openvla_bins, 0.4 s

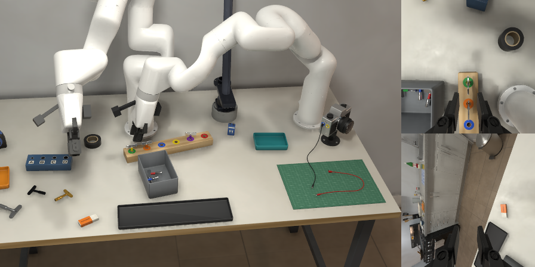R -362 38 1604, 12 98 -15, -32 18 93, 31. L -219 -5 1927, -28 81 52, -35 -59 73, 30. Camera 1309, 4 -78 -62

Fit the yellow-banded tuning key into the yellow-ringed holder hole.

128 128 128 128 128 128 88 125 133 131 128 128 128 57
